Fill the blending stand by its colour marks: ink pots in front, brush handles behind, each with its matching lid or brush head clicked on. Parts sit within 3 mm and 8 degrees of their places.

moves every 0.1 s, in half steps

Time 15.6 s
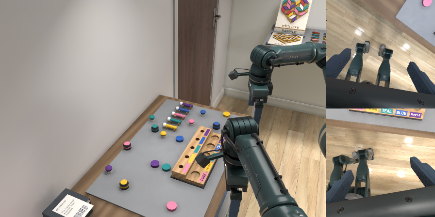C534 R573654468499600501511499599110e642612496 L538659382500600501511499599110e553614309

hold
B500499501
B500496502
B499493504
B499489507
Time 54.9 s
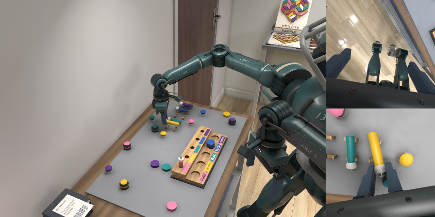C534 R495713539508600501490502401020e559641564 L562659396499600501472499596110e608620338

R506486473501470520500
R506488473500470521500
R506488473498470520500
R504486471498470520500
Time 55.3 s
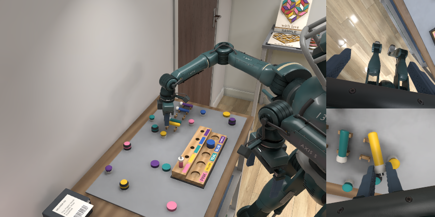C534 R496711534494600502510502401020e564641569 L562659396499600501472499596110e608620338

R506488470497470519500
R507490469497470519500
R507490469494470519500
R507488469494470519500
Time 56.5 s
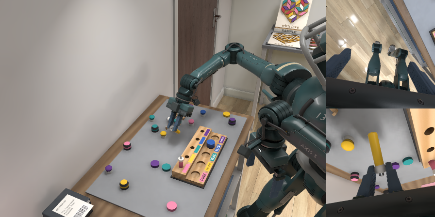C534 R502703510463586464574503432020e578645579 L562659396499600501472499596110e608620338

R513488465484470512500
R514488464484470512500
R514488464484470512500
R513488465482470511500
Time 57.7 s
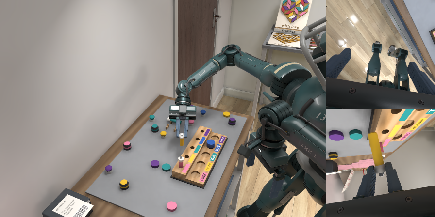C534 R512696487495555416600503495020e575647577 L562659396499600500472499596110e608620338

R518496468479468500500
R518498471479470500500
R516502477480470498500
R513504482481470497500
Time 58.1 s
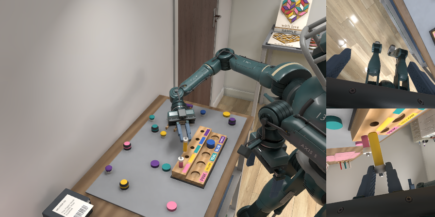C534 R516695481517541410598502519020e567649572 L562659396499600500472499596110e608620338

R511508488481472497500
R508508494484476496500
R504504498491486498500
hold
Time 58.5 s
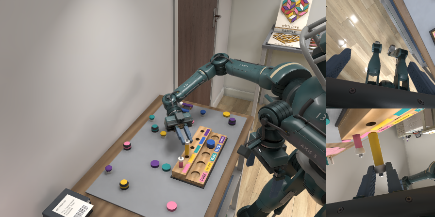C534 R518697480531532410594502533020e561653567 L561659396499600500472499596110e608620338

hold
R500512500
R500524500
R501526499
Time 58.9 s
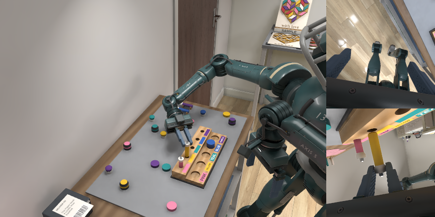C534 R518700480530532410594502533020e561654566 L562659396499600501472499596110e608620338

R500522500
R500512500
R500504500
hold
hold
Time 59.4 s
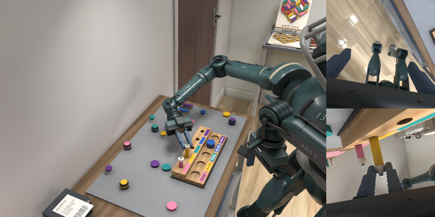C534 R518702480530532410594502533020e560655566 L562659396499600501472499596110e608620338

R500514500
R500526500
R500522500
R500514500500500500514
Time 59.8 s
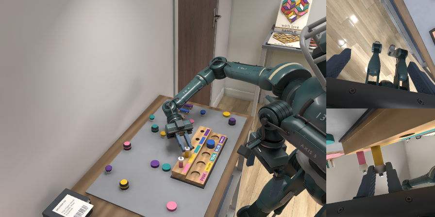C534 R518706480530532410594502533020e560657565 L561659396499600500472499596110e608620338

hold
hold
hold
hold
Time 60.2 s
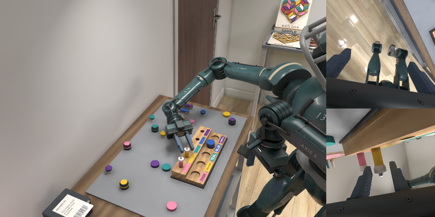C534 R518707480530532410594502533034e559657564 L562659396499600500472499596110e608620338

hold
hold
R495488517503502500500e505486507
R487478535504504501503
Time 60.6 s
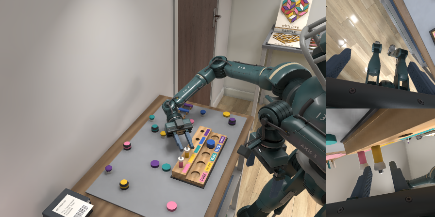C534 R517705482529533410595502532034e560656565 L561659396499600501472499596110e608620338

R486482536509514502500
R486494530513524504500
R484500529517528505500
R484502529519528503500
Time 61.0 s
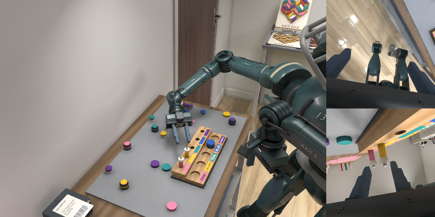C534 R514704490512543411599503515037e567652572 L562659396499600501472499596110e608620338

R486506530520528502500
R486506533521528500500
R486504533520530499500
R487504532520530499500
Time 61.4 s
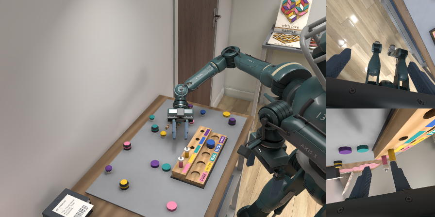C534 R510705497492557418600502492037e575649577 L562659396499600501472499596110e608620338

R489506533518528498500
R487506535518528498500
R487506535520530496500
R487504535520530493500
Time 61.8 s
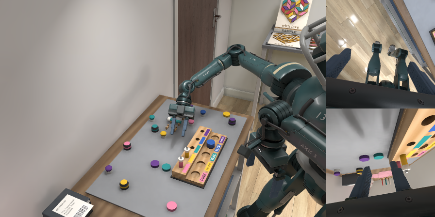C534 R507706505476568431595503470037e582648581 L562659396499600501472499596110e608620338

R489506536518528492500
R489506536518528492500
R490506534518530492500
R490504534517530491500
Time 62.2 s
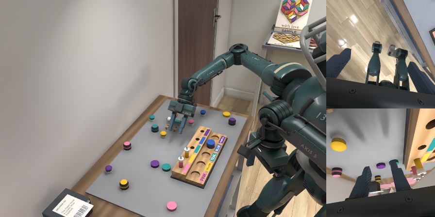C534 R505707513467578447587503450037e585648582 L562659396499600501472499596110e608620338

R492504536516530488500
R490506537516530488500
R490506537515530489500
R492504536515530487500
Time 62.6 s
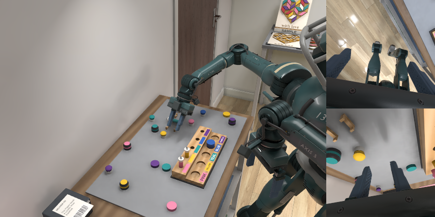C534 R503708521463586465573503432037e585648582 L562659396499600500472499596110e608620338

R493504534513530485500
R495504536513528485500
R495504536512528484500
R496504534512530484500
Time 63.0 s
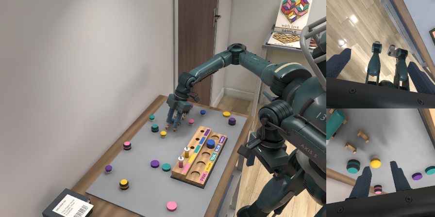C534 R502708528467592480559503419037e582647581 L562659396499600500472499596110e608620338

R496504534511530483500
R496504534509528484500e480488490 Le500502500
R496504534508528483500
R496502531508530483500
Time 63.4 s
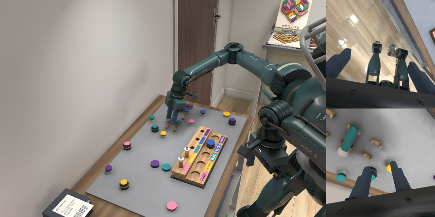C534 R501709536478597494536503407037e578645579 L562659396499600501472499596110e608620338

R499504531506530481500
R497504533505528480500
R497504533505528480500
R499504531503530481500
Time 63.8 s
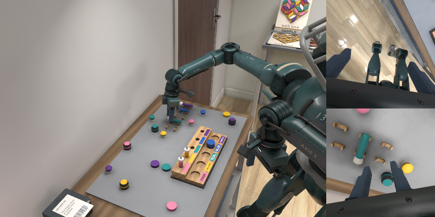C534 R500710543492600501514502401037e573644576 L562659396499600500472499596110e608620338

R497502530501530482500
R497504530501528482500
R498504528501528482500
R498504528499530480500
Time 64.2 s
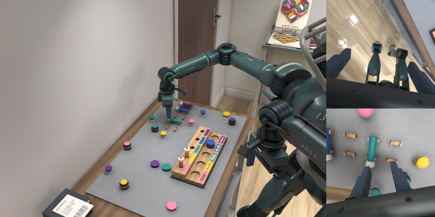C534 R500711550507600501492502400037e568643572 L562659396499600500472499596110e608620338

R498504526499530480500
R498506523496528480500
R499504518495528482500
R499504516495528482500
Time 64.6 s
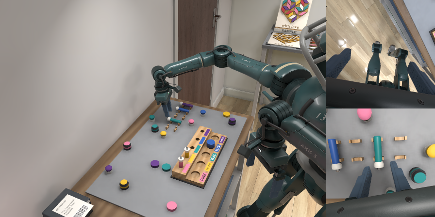C534 R500712555521598495470501405037e563644568 L562659396499600500472499596110e608620338

R501506511494526483500
R502508507494524486500
hold
R500502500500504497500
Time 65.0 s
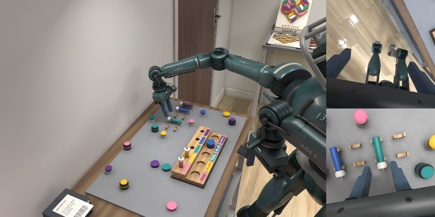C534 R500713556528595488457501410037e559645565 L562659396499600500472499596110e608620338

hold
hold
R499528501
R499554501
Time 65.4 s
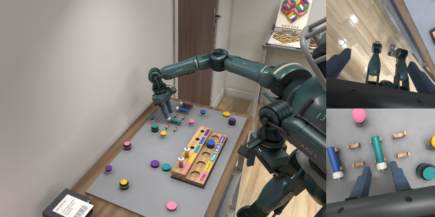C534 R500717556528595488457501410037e558646564 L562659396499600501472499596110e608620338

R500550500
R500530500
R500512500
hold
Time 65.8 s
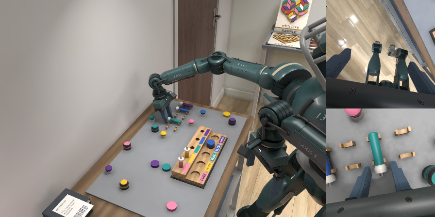C534 R500723556528595488457501410037e557649563 L562659396499600501472499596110e608620338

hold
R500500500500500500462
R500502500
hold
hold
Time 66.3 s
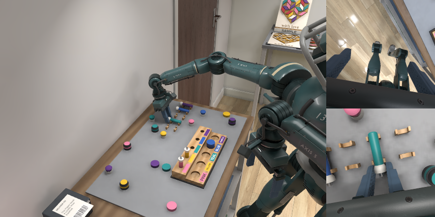C534 R500723556528595488457501410021e557649563 L562659396499600501472499596110e608620338

hold
hold
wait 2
R500484500502496504500
R500468497503492508500
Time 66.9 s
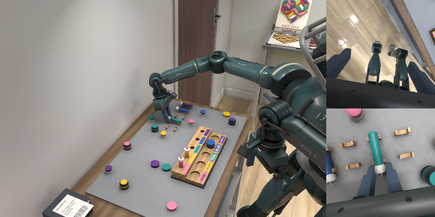C534 R500721556526596490459501409020e558649564 L561659396499600500472499596110e608620338

R503464494505484513500e524472522
R504472487506474517500
R505478480507472520500
R506480478507472520500
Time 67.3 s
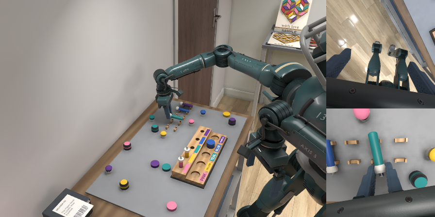C534 R501715553514599498476502403020e564644569 L562659396499600501472499596110e608620338

R507482477505472521500
R509484473504472522500
R509484470501472523500
R509484470501472523500
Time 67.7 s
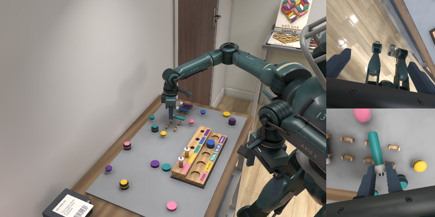C534 R502711547497600502498502400020e571643575 L562659396499600501472499596110e608620338

R509486470500472521500
R509488470500472521500
R509488470497472521500
R508486467495472523500
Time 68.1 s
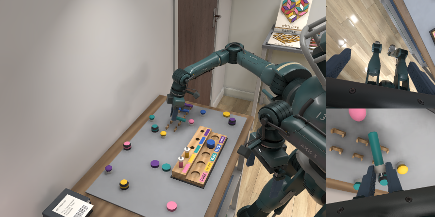C534 R504708541482598500517503401020e578645579 L562659396499600501472499596110e608620338

R510488466494472522500
R510488466494472522500
R510488466492472520500
R510488466492472520500
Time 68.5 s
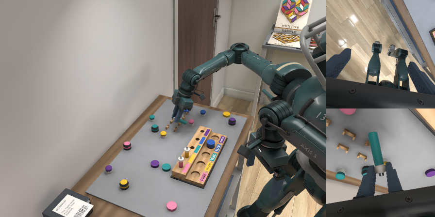C534 R506706533467594490538503407020e585647582 L562659396499600501472499596110e608620338

R511488464490472520500
R511486464488472519500
R511486464488472519500
R514488464488472519500
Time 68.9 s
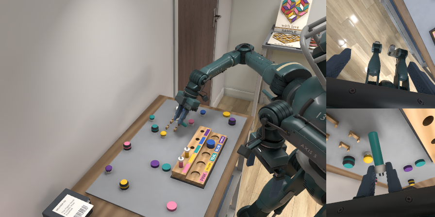C534 R509702524456586472559504419020e592649585 L562659396499600501472499596110e608620338

R514488464487472518500
R514486464485472516500e523514502
R515486462484472515500
R515486462484472515500
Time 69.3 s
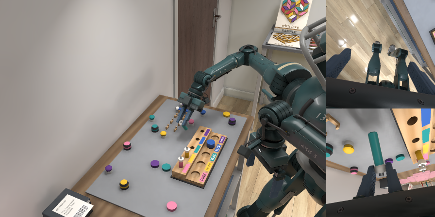C534 R512699516455576453575504433020e597651586 L562659396499600501472499596110e608620338

R515486462482472514500
R515486462481472512500
R518488462481472512500
R518488462481472512500
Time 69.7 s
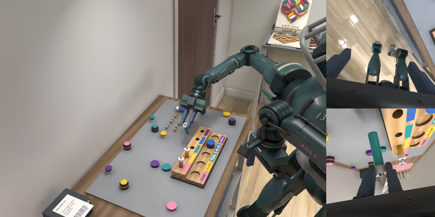C534 R516697507460564434587503451020e599652586 L562659396499600501472499596110e608620338

R518488462479472511500
R518490462481470509500
R520492464479470508500
R520496467478472507500
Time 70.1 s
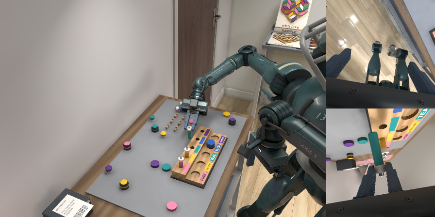C534 R520695500472552419595503468020e597652586 L562659396499600500472499596110e608620338

R518500471478472507500
R516504477479472505500
R512506484480474504500
R508506491482478502500
